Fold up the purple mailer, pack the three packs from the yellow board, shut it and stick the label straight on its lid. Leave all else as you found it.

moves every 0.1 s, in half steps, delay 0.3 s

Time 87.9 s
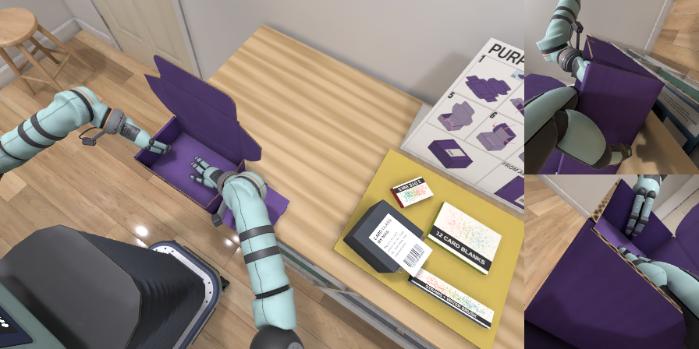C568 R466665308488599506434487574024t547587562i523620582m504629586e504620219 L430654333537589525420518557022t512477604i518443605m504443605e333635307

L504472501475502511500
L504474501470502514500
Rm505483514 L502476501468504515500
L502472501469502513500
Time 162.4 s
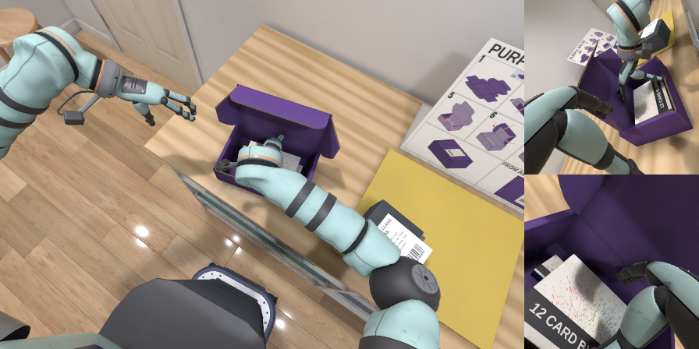C568 R503643316500600500539500592080t513478597i518597600m503600600e551600244 L451612327521598501402521495081t513508604i518415606m504413605e363602290

R548478435506466500500t500505503
R550480436506464500500t500504502
R549478438505464497500t500506502i500496501m500498500
R548478442504464499500t500519504i499487503m500493501
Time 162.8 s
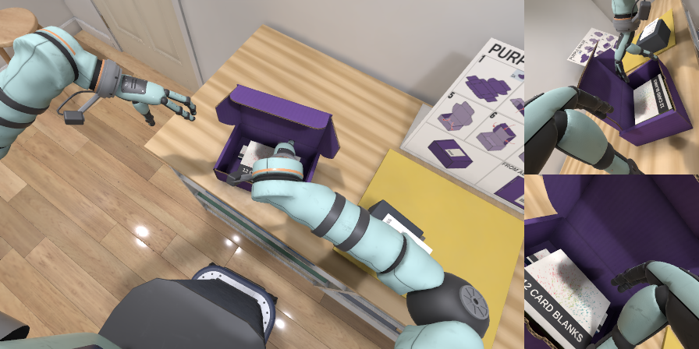C568 R510632306501600503528497596080t513487602i518587605m503589605e563596237 L451612327521598501402521495081t513508604i518415606m504413605e363602290

R549474451506464500500t500501500i500499500m500499500
R554468463506464500500t500498499i500504499m500501500
R555462478504464501500t500493498
R556454495504464501500
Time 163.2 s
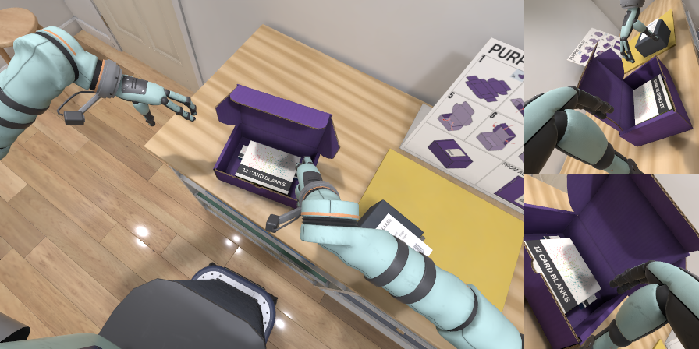C568 R521628293500600508501492600077t513494605i518582606m503585605e578593218 L451612327521598501402521495081t513508604i518415606m504413605e363603290

R558448508506466502500
R557444518506466502500 L501494503499498502500
R552444527506466502500 L515478517499490504500
R543446535506466502500 L531460535501484504500
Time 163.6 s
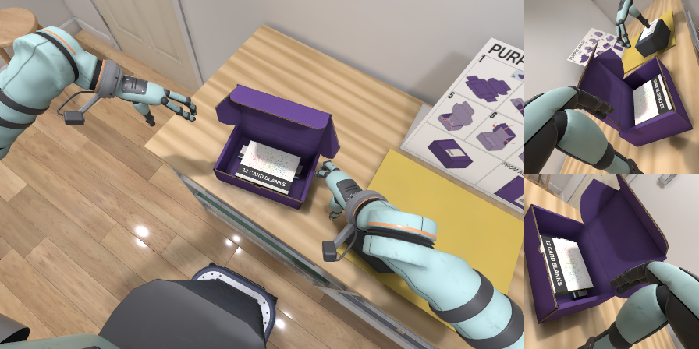C568 R533619288497599512474488596080t513493604i518586605m503586605e587583203 L451612327521598501402521494081t513508604i518415606m504413605e363603290

R530446550504468501500 L544452546
R517448564503472503500 L553450550499500502500
R500456573501476504500 L561456551496510499500
R486464577496478507500 L569462547493518496500e598482548
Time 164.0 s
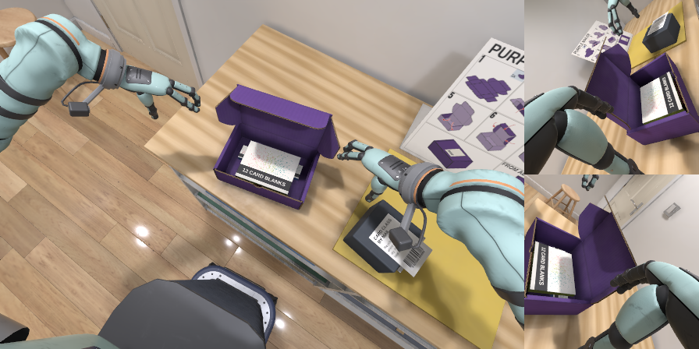C568 R544607294492599514451483585080t513493604i518586605m503586605e588577202 L454608331519598502403519488081t513508604i518415606m504413605e367599295

R476476576490482512500 L572474538487516496500e602484541
R469488572487484515500 L574486530480514498500
R462502568483488520500 L577498520473510498500
R460508559481492521500 L574504511471506497500
